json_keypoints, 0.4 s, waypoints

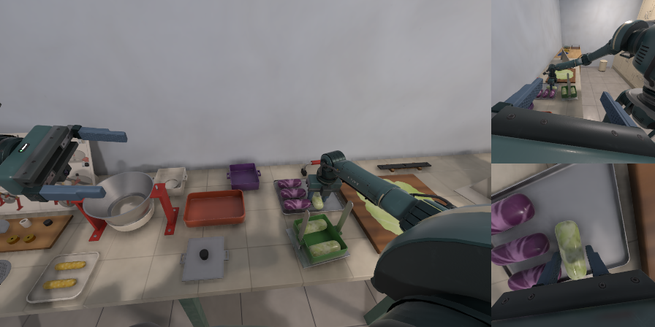R 477 -520 24, 11 -5 -99, -44 -90 0, 47. L 451 60 418, -30 -94 -15, -92 33 -22, 110. Base. Head -25 38. Camera 107 -37 626, 71 -33 -62, -42 -91 0
{"right": {"points": [463.4, -514.0, 143.4, 491.8, -490.2, 24.5, 462.2, -550.3, 24.3]}, "left": {"points": [487.3, 172.7, 436.2, 391.2, 81.6, 403.4, 510.4, 38.3, 432.1]}, "base": [0.0, 0.0, 0.000], "head": [-0.438, 0.666]}

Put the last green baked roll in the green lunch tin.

{"right": {"points": [463.5, -514.0, 143.2, 490.7, -493.0, 24.2, 463.7, -547.7, 24.0]}, "left": {"points": [487.4, 172.7, 436.1, 391.3, 81.6, 403.4, 510.5, 38.3, 432.0]}, "base": [0.1, 0.0, 0.000]}
